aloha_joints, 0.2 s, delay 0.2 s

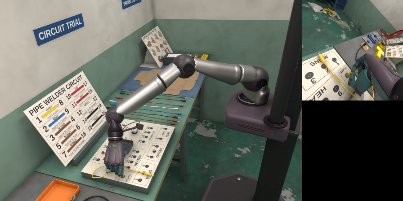R joints -41 72 11 45 31 57 -92, 445 554 846, 0 1 -100, -50 87 1, 0, tips 18 36 106, 19 53 108, 6 45 63, -11 43 56, -22 42 51. Torso joints 684. Base. Camera -60 1083 1591, 46 -73 -50, -86 -50 -7
[-0.720, 1.256, 0.192, 0.786, 0.540, 0.997, -1.606, 0.00, 0.018, 0.036, 0.106, 0.019, 0.053, 0.108, 0.006, 0.045, 0.063, -0.011, 0.043, 0.056, -0.022, 0.042, 0.051, 0.684, 0.000, 0.000, 0.000]

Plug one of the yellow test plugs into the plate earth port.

[-0.713, 1.268, 0.193, 0.781, 0.538, 1.001, -1.613, 0.00, 0.019, 0.049, 0.099, 0.022, 0.041, 0.100, 0.006, 0.045, 0.063, -0.010, 0.043, 0.056, -0.021, 0.041, 0.052, 0.684, 0.000, 0.000, 0.000]
